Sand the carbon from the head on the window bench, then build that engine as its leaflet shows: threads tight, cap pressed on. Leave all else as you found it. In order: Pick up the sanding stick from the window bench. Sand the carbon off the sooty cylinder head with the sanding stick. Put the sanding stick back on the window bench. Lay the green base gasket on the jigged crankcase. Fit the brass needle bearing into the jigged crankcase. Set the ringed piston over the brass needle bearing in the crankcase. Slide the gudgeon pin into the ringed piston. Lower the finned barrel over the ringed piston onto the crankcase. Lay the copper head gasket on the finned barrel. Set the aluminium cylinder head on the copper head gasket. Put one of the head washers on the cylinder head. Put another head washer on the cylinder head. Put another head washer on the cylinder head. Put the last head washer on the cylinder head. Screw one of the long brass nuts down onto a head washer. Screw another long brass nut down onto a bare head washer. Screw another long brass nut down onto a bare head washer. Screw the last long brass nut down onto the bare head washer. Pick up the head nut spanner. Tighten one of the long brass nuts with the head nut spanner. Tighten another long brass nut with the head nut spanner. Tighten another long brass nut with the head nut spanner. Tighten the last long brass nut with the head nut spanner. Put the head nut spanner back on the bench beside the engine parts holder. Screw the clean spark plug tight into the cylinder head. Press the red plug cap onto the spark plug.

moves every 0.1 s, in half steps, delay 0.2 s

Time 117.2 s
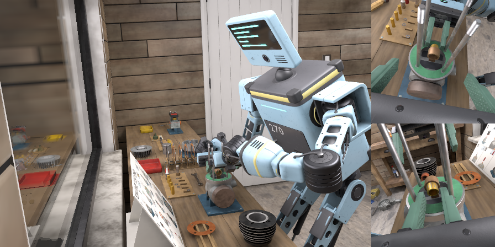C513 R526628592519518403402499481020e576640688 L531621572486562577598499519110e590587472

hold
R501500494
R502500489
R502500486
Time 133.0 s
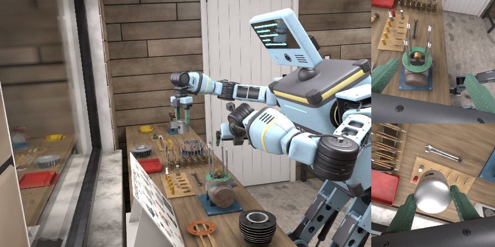C513 R493589657500600500571500430056e552561701 L541591557497562578600500504110e592573458

R550474391497456500500e477470463
R550480391499456498500e471474452
R552480393499458498500e471470449
R552474390497458500500e472468441
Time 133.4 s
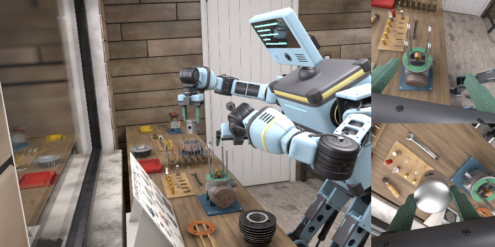C513 R505585633500600499590499457056e548553695 L541591557497562578600499504110e592572458

R552488393499458498500e469482433
R549488392498458501500e473484428
R548492395498458501500e475486428
R545498408498464501500e478492429
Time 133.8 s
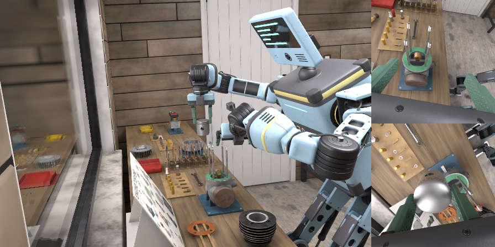C513 R516580609501600499599499488056e542547682 L541590557497562578600500504110e592572458

R539502420497468500500e483496435
R530506440497474500500e489498453
R520508457499484498500
R510502477500492500500
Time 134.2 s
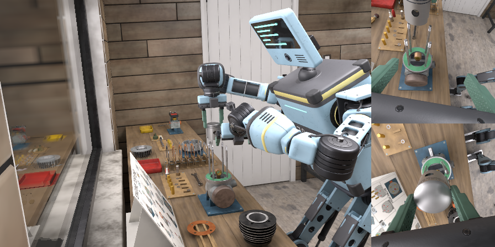C513 R525581590500600499599500515056e537545666 L541591557497562578600500504110e592572458

hold
hold
hold
R500500500
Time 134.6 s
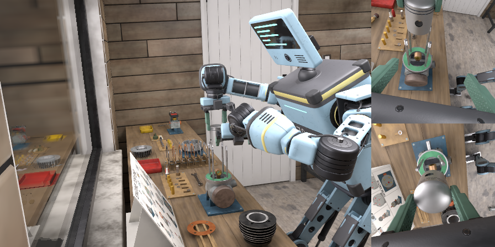C513 R527581586501600499598500520056e536545661 L541590557497562578600500504110e592573458

hold
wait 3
R503534500498502501500
R503570500498504501500
R501586502
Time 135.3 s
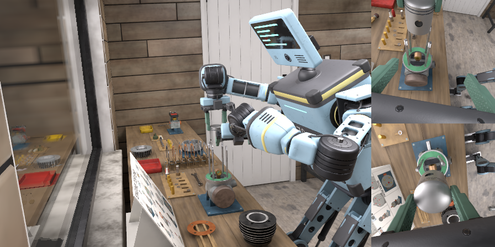C513 R527582586500600498598500520056e536545661 L541590557497562578600500504110e592573458

R500586500
R503586500e497538502
R503580500
R500562500
